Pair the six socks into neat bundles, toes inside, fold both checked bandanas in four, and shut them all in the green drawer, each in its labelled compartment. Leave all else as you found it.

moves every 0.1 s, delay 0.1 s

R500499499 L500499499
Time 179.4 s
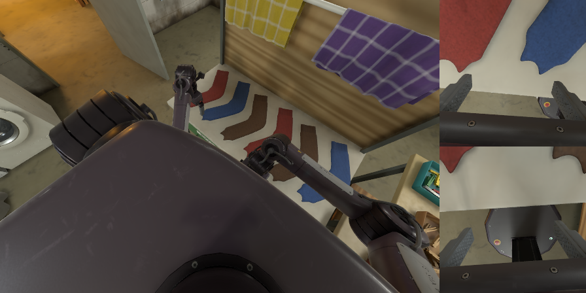C565 R528670290500600500575500434110e583590244 L458660381500600500575500434110e456620291 E542565

E492490
E474465
E449432
E428404
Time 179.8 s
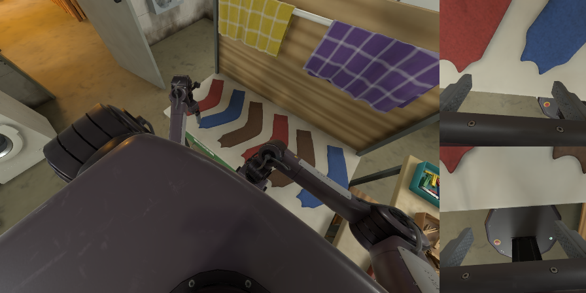C561 R524671290500600500579500439110e583591248 L450661377500600500579500439110e453621287 E538561

E417390
E422395
E440420
E465453
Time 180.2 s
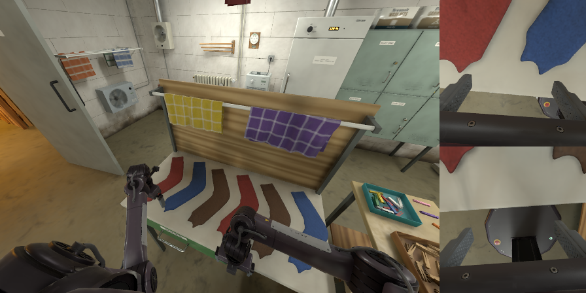C535 R505679291500600500595500468110e574600270 L406670348500600500595500468110e438629265 E519535

hold
hold
hold
hold
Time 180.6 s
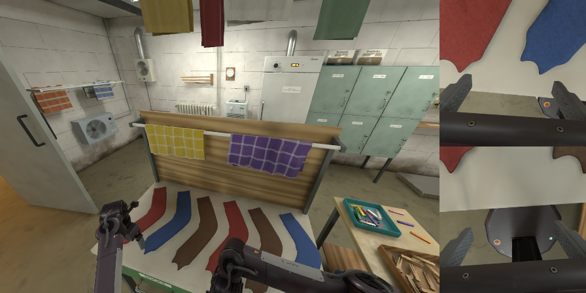C529 R499682291500600500597500476110e570602275 L396672340500600500597500476110e435632259 E514529

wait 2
R502497498500498500460 L503497499500502500460
R503495498500496500460e503494504 L505495500500504500460
R505490498500494500460e505488507 L509492501500506500460
R508486498500491500500e507484508 L512489502500509500500
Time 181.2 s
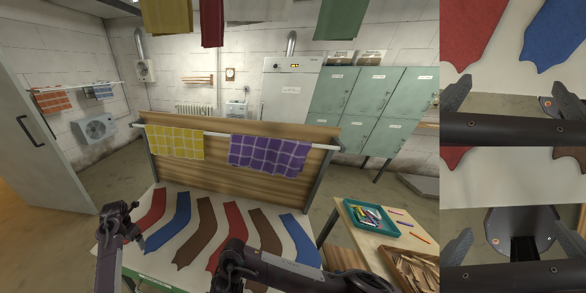C529 R500681290500600500598500479110e570601276 L397671340500600500596500473110e436632259 E514529

R509483498500488500460e509480509 L515486504501512500460
R509481497500487500467e509478510 L517484505500514500473
R510480497500486500500e510478509 L518484504500514500500
R510480497500486500500e509476509 L517484504500514500500
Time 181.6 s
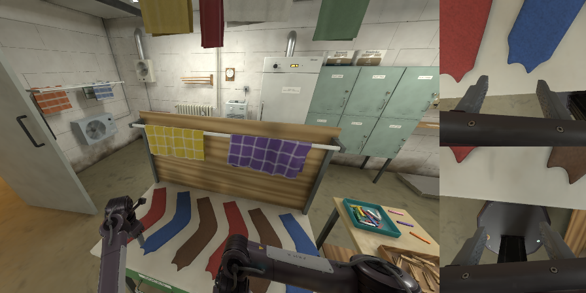C529 R503674290500600500600500495070e574593280 L403666342500600500590500457061e437632261 E514529

R509480497500486500500e509473509 L518484504500514500500
R510480497500486500500e508471508 L517483505500514500500
R510480497500486500500e509472506 L517484505500514500500
R510480497500486500500e508471505 L518484504500514500500
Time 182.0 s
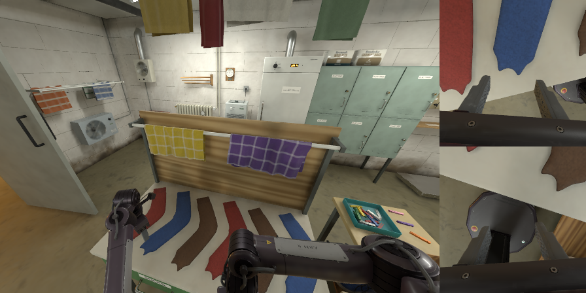C529 R507665289500600500599500517060e578582283 L410659344500600500579500439061e440631263 E514529

R510480497500486500500e507470504 L517484504500514500500
R510479497500486500500e507468503 L516484504501513500500e492499504
R510480497500486500500e506468502 L512490502501509500500e487500500
R509481497500487500500e506471500 L505497499500504500500e493500500
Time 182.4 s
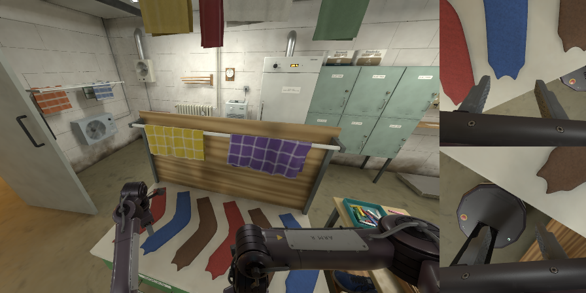C529 R511658288500600500594500535060e581568285 L417653347500600500566500425061e440631266 E514529

R505488498500492500500e505483499 L502499499
R502496499e500493500
Re500500500
hold
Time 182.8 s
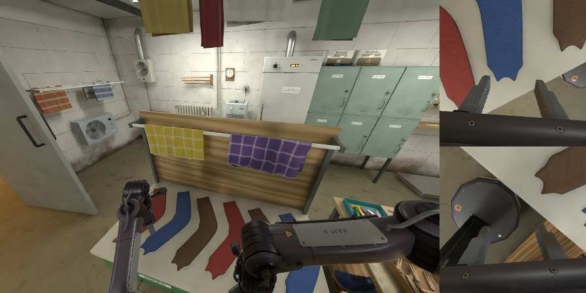C529 R514651288500600500587500549060e583560285 L419652347500600500561500421061e439631265 E514529

hold
hold
hold
R501499498 L501499498
L501499497
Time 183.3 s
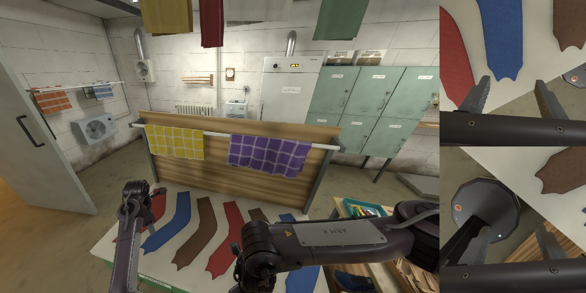C529 R513651288500600500587500549060e583560285 L419652347500600500562500421061e439631265 E514529

R501499498
hold
hold
hold
R501500499 E497508
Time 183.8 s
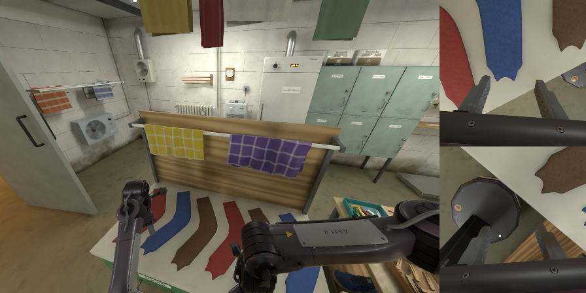C529 R514651288500600500587500549060e583560285 L419652347500600500562500421061e439631265 E514529

E490529
E482553
E478564
E481552
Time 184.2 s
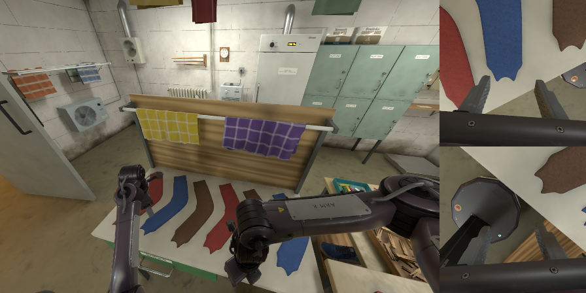C536 R511648290500600500585500553060e580557290 L413649344500600500565500424061e437628263 E512536

hold
hold
hold
hold
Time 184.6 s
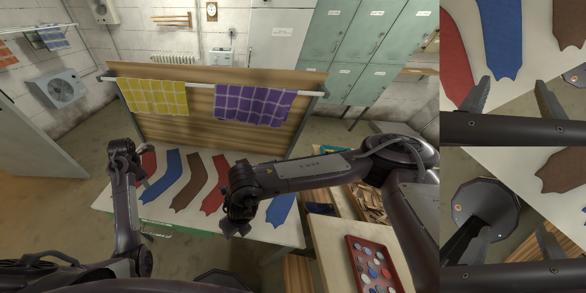C545 R507645292500600500582500558060e577554296 L407646341500600500569500428061e435625262 E509545

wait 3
R499499499
R493500501500500503500
R482500503501501507500
R471500507503503512500e503513498
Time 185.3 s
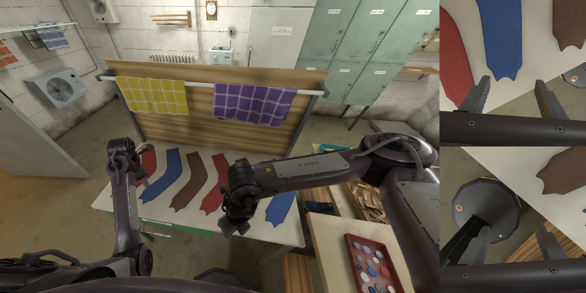C545 R506645292498600500581502558060e577555297 L407646341500600500570500428061e435625262 E509545

R460498511504504516500e504520497
R452495517505506519500e504525496
R447490523507510522500e504529494
R447485532508514524500e506533491 L501499499
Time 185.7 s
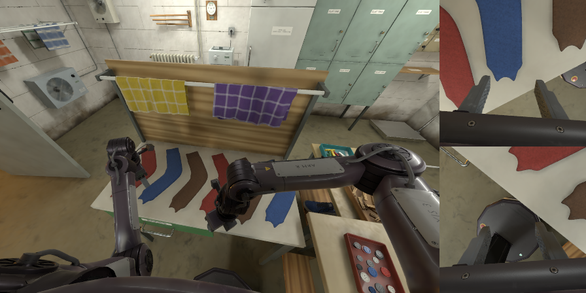C545 R489644298476597506583517553060e577562296 L407645341500600500570500428061e435625262 E509545

R452480542509518525500e506538487
R462477552510523525500e507540483
R478477561509528523500e506541480
R498481568508533520500e506541477
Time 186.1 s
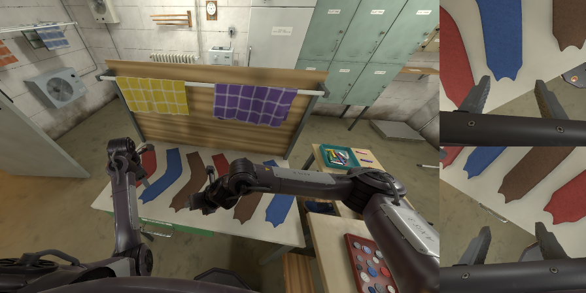C545 R470638312451584524584539538060e579578291 L407646341500600500570500428061e435625261 E509545

R519487574507538517500e504541474
R540489580506543514500e500540472
R552486578504544512500e491537474
R556485567502541509500e482534478
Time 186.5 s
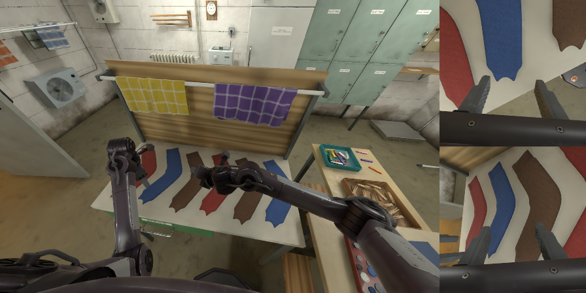C545 R473630348455563563578562493060e580595280 L407646341500600500570500428061e435625261 E509545

R561494551498539507500e476532480
R567511533491538505500e475528480
R570528514485535504500e475524480
R566539496482531504500e478520480
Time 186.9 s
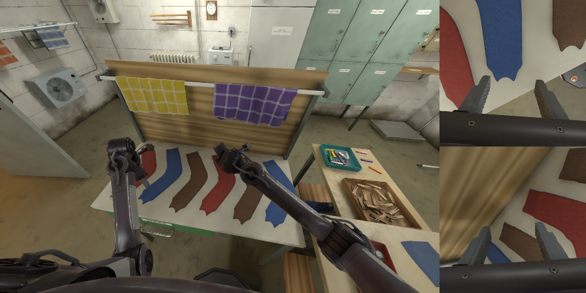C545 R500629372492565576554567449060e571610270 L407646341500600500570500428061e435625261 E509545

R558546483480527504500e480517482
R547545475480523504500e482513484
R535541472482519504500e484510487
R525533473485514504500
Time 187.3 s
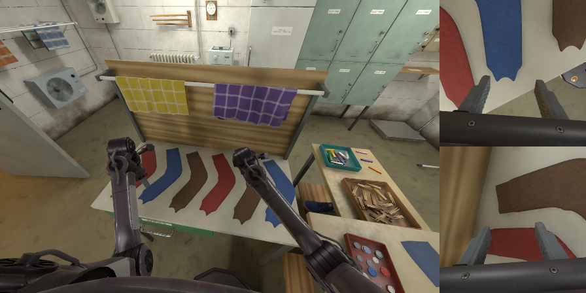C545 R524648367514584552522549415060e562618261 L407646341500600500570500428061e435625261 E509545

R516523478489509503500
R509513487493505502500
hold
R501500498
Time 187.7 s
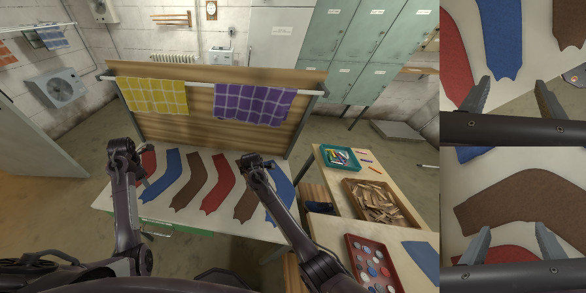C545 R532659359516592535507534406060e559620257 L407646341500600500570500428061e435625262 E509545

hold
hold
L501499499501500500500
L504499502502498500500
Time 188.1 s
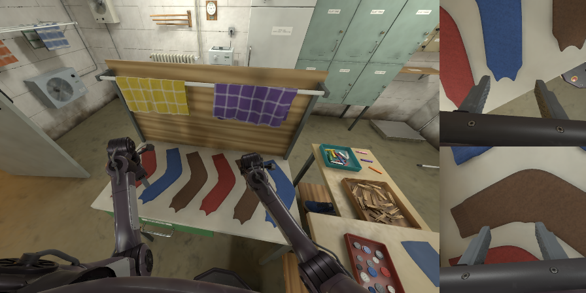C545 R532659358516593533506533406060e559620257 L407646341500600500570500428061e435625262 E509545

L509499507503495500500
L515499513505492501500e495499500
L521500518507488501500e495500499
L526500521509484500500e497500499
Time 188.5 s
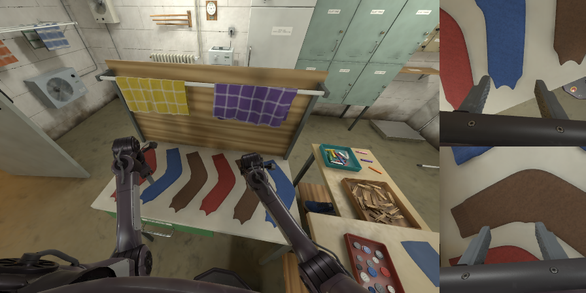C545 R532659358516593534506533406060e559620257 L412646346499600506576505435061e435625261 E509545

L533500523511482499500e499500499
L539500524513479498500e499500498
L545500523514477496500e499501497
L550501518513476494500
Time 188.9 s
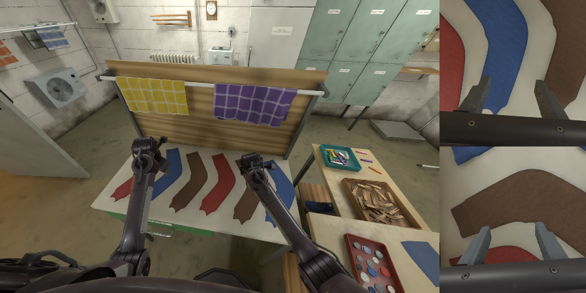C545 R532659358516593534506533406060e559620257 L426646357496597522592512462061e434625260 E509545

L556504507511477493500
L562506493506479491500
L566509478500482490500
L567513465496484491500
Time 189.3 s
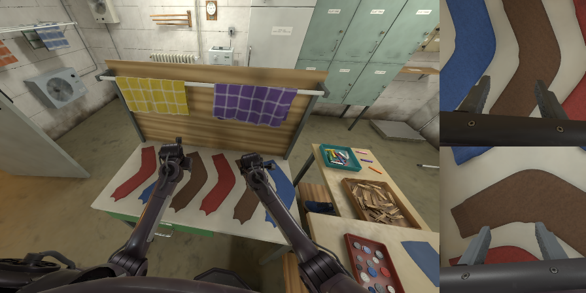C545 R532659358516593534506533406060e559620257 L452649358498594533600504496061e432625258 E509545

L564516454493484492500e498501493
L558516448492484493500e500501492
L550516444491484494500
L542516442490484495500
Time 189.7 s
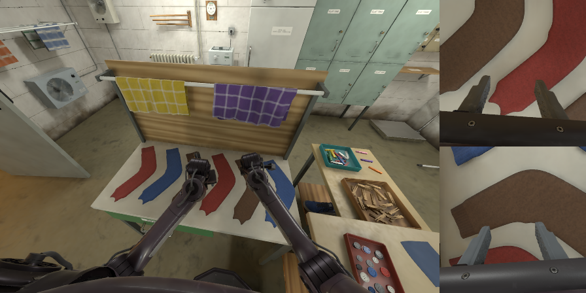C545 R532660358516593534506533406060e558620257 L476655341501597525598495518061e430626255 E509545

L535515442490484496500
L528514445490485498500
L522511448491487499500
L518509453492489500500
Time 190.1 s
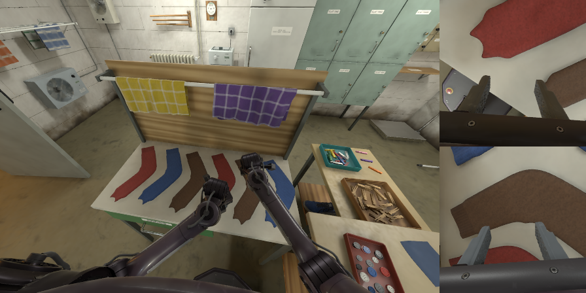C545 R532660358516593534506533406060e558620257 L493663314501600510590494544061e428626253 E509545

L513507460494491500500e501502492
L508505469495493500500
L505503478496495501500
L503501488498497501500
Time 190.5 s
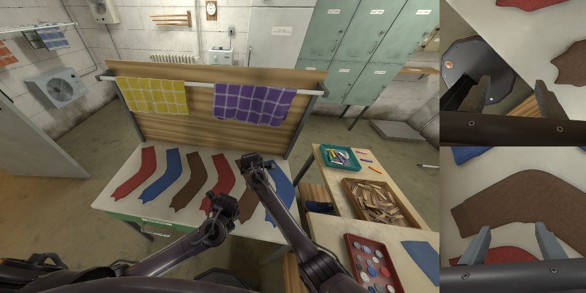C545 R532659358516593534506533406060e558620258 L498666298500600501583499556061e427626250 E509545

L501500495499499500500
hold
hold
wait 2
L499500499
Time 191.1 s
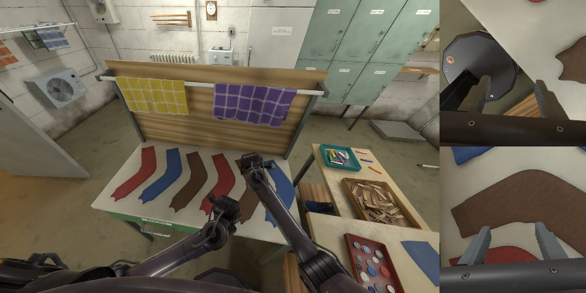C545 R532659358516593534506533406060e558620258 L499666296500600500582500557061e427626250 E509545

L499500500
hold
hold
hold
B503499504
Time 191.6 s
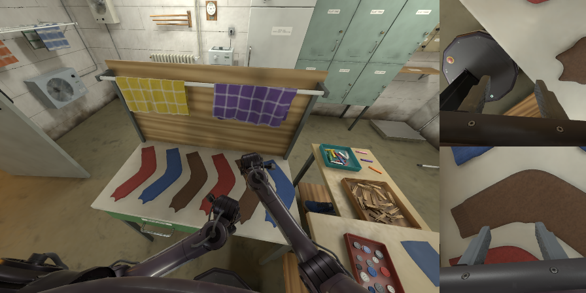C545 R532659358516593534506533406060e558620258 L499666297500600500582500557061e427626250 E509545

B511497516
B523495532
B534494547
B542493557
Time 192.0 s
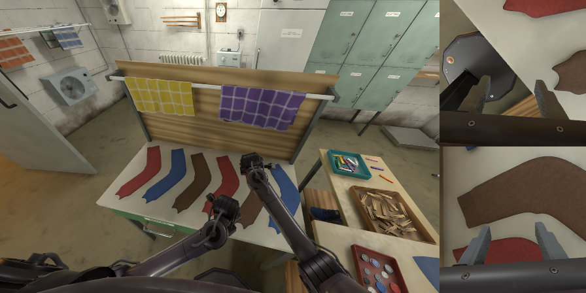C544 R532659360516593534506533406060e558620257 L499666298500600500582500557061e427626251 E509545

B545492562
B544492560
B539493554
B530495543
